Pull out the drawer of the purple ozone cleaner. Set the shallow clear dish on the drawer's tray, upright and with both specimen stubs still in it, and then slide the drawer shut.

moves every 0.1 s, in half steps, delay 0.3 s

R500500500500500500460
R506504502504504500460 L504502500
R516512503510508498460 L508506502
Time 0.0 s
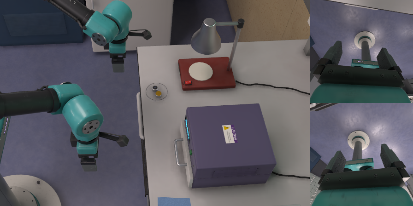C554 R458765389499600500503500400094 L472764483500600500504500400094

R536526505522518495460 L520516503
R554538508534528493460 L530526507500498500500
R568546510542536493462 L544538508
R572548512546538492500 L552542510500498500500
R578550509548540490500 L558550510500498500500
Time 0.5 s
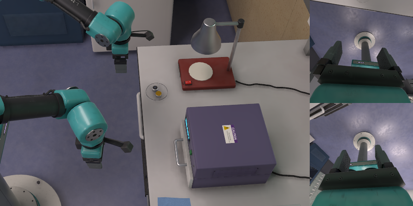C554 R463769390502599512493512401063 L475766483500600500504500400094

R578548509548540490500 L560550512500496500500
R578548509548540490500 L560552512
R578548509548540490500 L558554510500498498500
R576546509546538490500 L552556510500498498500
R574544511544538491500 L548556508500498500500
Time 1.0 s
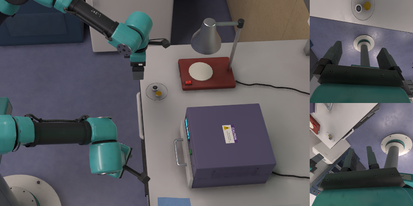C554 R485783393523583550461555427029 L492780486499600500506500400094

R569540518544536491500 L540556507502498500500
R567536524542534491500 L534558507502496500500
R565534528540532491500 L526558505
R563534534534528493500 L520556503
R557534538526522495500 L512550504
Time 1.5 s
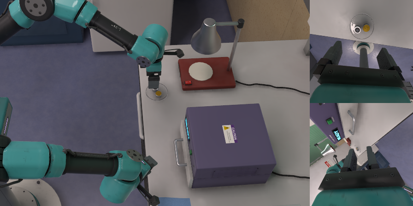C554 R505795397549556566448580470029 L504795488499600500509500400094

R541524535516512495500 L506536502
R525516523 L502522500
R512504512
R504502506 L500504500
hold
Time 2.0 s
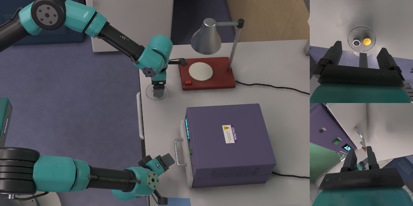C554 R518802405563541566449586495029 L507807489500600500509500400094

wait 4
R502504506 L500506500
R506510512 L500514500
R511520522 L498526500
R515524528 L498536500
R519526531 L500540500
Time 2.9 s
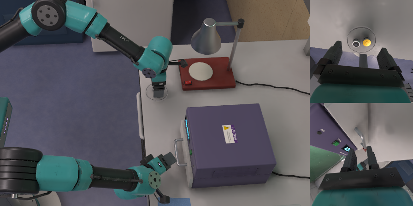C554 R518803407563541566449586495029 L507808489500600500509500400094

R521522527 L500536500
R517518521 L500530500
R513508516 L500520500
R506504508 L500508500
L500502500
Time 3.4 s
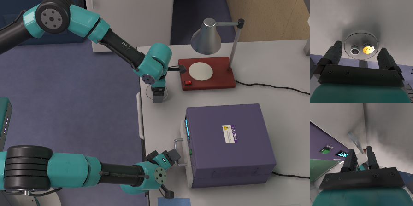C554 R523809414562541566449586495029 L507817489500600500509500400094

hold
R500500500500500500471 L500500500500500500487
hold
hold
hold
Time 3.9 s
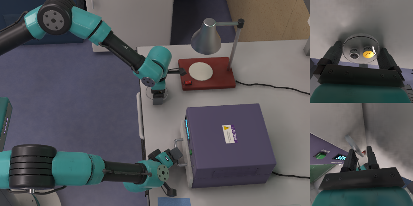C554 R524810415563541566449586495029 L507819489500600500509500400094

hold
hold
L500500500500500500490
hold
hold
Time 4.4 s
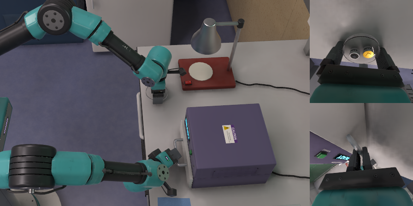C554 R524809415563541566449586495010 L507819489500600500509500400087

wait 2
R492504498 L500490500
R482504499 L502476498
R464504495 L504456490
R448504494 L505444476
R436504494 L514456447
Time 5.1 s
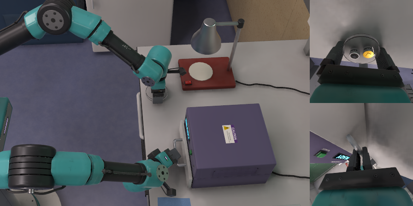C554 R523809415563541566449586495010 L507817489500600500509500400087

R428504492 L521478421500500500500
R424504493 L523494415
R424504493 L521496425
R430504492 L514500447
R440504494 L509500468
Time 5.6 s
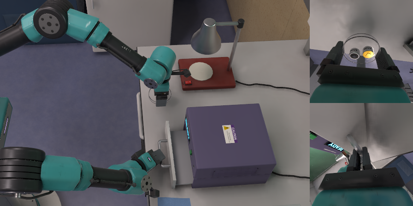C554 R506809413563541566450586495010 L511808474500600500509500400087

R456504496 L504500486
R472506497
R484506499
hold
hold
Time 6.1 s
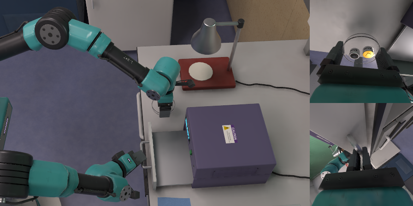C554 R493809412563541566450586495010 L513808466500600500509500400087

hold
L502500492
L503500480
L505500462
L506500446
L507500426
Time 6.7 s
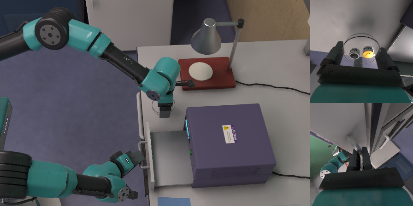C554 R493809412563541566450586495010 L513808464500600500509500400087

L509500416
L509500410
L509500410
L509500410
L509502412
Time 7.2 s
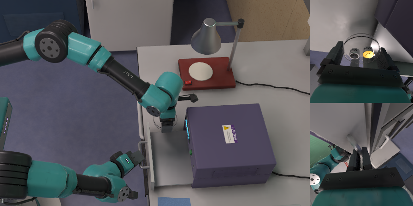C554 R493809412563541566450586495010 L515808444500600500509500400087

L509512420
L508522436
L505528464
L502530486
L500524498
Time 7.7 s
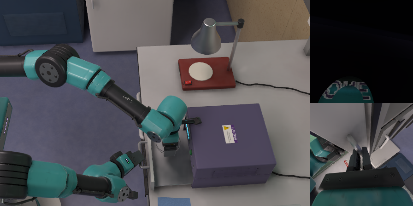C554 R493809412563541566450586495010 L517810422500600501509501400087

L500516500
hold
hold
L500500500
hold
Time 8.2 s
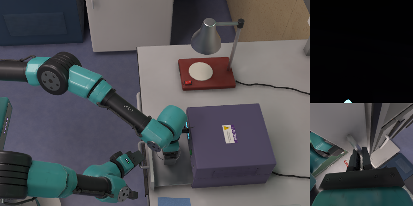C554 R493809412563541566450586495010 L517815420500600500509500400087

hold
hold
L500500500500500500510
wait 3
L500496500
L500490500
L500476500
L500454500
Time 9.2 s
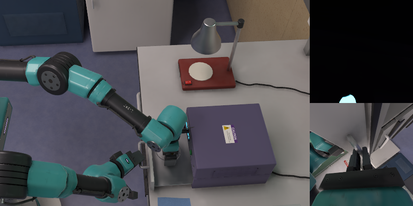C554 R493809412563541566450586495010 L517815420500600500509500400094

L500434500
L500418500
R502506500 L496408510
R510504502 L487414532
R524504503 L476434557
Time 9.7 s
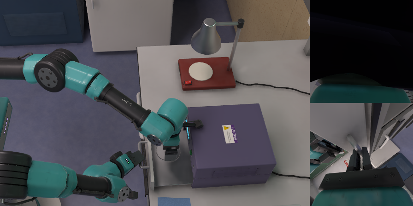C554 R493809412563541566450586495010 L517801420500600500509500400094

R538504505 L467460575
R550504506 L461478585
R560504506 L459486589
R566504506 L461488587
R566504506 L465490579
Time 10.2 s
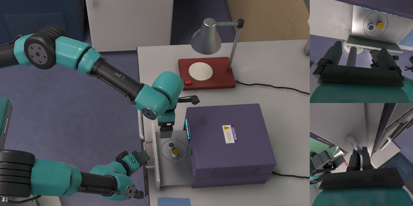C554 R500809413562541567449586495010 L510786436500600500509500400094

R562504506 L470492565
R556504506 L480494545
R548504504 L489498526
R538504503 L496500510
R530504503
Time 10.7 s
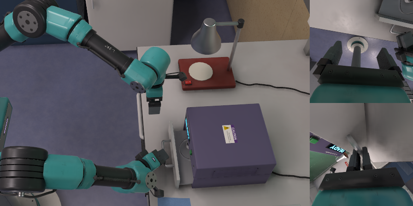C554 R516809414562541567449586495010 L502783455500600500509500400094

R520504501
R514504502
R510504502
L500500500
R504504500
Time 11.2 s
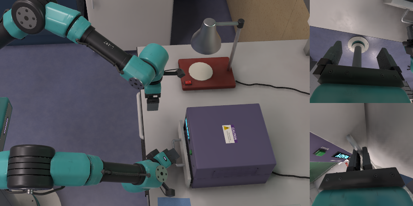C554 R523809415562541567449586495010 L501783457500600500509500400094

R506504500
hold
R504504500
hold
hold
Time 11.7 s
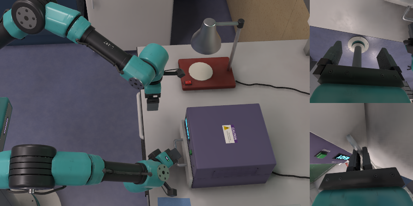C554 R524809415562541567449586495010 L501783457500600500509500400094

R502504500500502502519
hold
hold
hold
R498500500
R492496492
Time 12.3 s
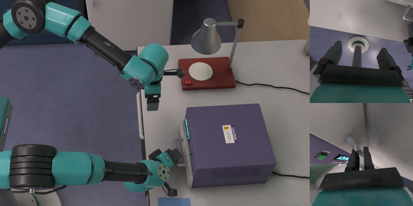C554 R525810415562541567448586495024 L501783456500600500509500400094

R485488482
R471476467
R456466455
R452456448
R452454448
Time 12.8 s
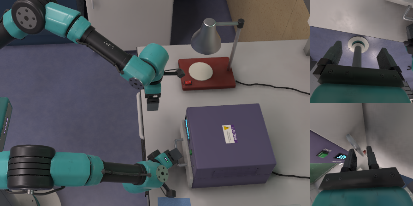C554 R522808412562541566448586496029 L501783456500600500509500400094

R461462459
R475474475
R488486488
hold
hold
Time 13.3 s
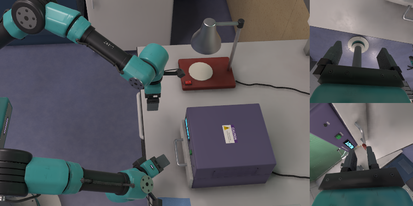C554 R511797400563541566448586496029 L501783457500600500509500400094

hold
hold
hold
hold
hold
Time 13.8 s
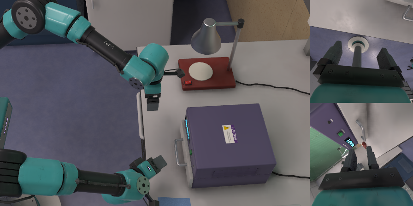C554 R510796399562541566448586496029 L501783457500600500509500400094

hold
hold
hold
hold
hold
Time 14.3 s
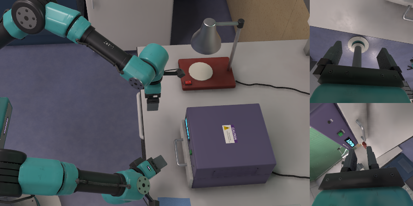C554 R510796399562541566448586496029 L501783457500600500509500400094

done
